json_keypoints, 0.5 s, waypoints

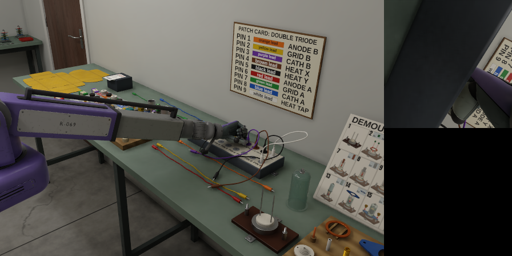R 868 -320 55, 32 -91 -26, 94 34 -4, 0, tips 16 39 104, 19 57 103, 7 33 70, -8 29 64, -17 31 57. Base. Camera -248 -913 708, 70 56 -43, 63 -78 1
{"arm": {"points": [829.6, -211.0, 85.9, 858.2, -323.8, 54.9, 877.0, -317.0, 54.1], "thumb": [15.6, 39.0, 104.0], "index": [19.1, 57.3, 103.1], "middle": [7.1, 32.5, 70.3], "ring": [-7.5, 29.0, 63.7], "little": [-17.3, 30.7, 56.9]}, "base": [0.0, 0.0, 0.000]}

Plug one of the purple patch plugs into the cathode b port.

{"arm": {"points": [829.8, -211.8, 83.9, 858.4, -324.6, 53.0, 877.2, -317.8, 52.1], "thumb": [15.3, 37.9, 104.0], "index": [19.1, 58.3, 103.1], "middle": [7.0, 33.0, 70.1], "ring": [-8.5, 29.0, 63.7], "little": [-17.1, 30.9, 57.8]}, "base": [0.0, 0.1, 0.000]}
